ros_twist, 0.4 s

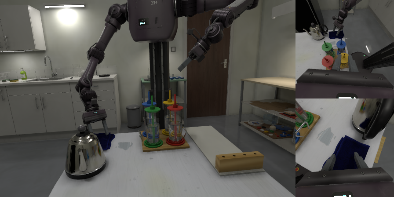R 496 -175 45, 35 44 -83, 79 -62 0, 60. L 333 202 346, 8 -70 -71, -99 -12 0, 21. Base. Camera 1196 294 395, -93 -29 -22, -28 96 -4

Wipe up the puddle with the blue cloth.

right_twist: {linear: {x: -0.003, y: 0.000, z: -0.049}, angular: {x: 0.00, y: 0.00, z: 0.00}}
right_gripper: {position: 0.060}
left_twist: {linear: {x: 0.000, y: 0.000, z: 0.000}, angular: {x: 0.00, y: 0.00, z: 0.00}}
left_gripper: {position: 0.021}
cmd_vel: {linear: {x: 0.000, y: 0.000}, angular: {z: 0.000}}
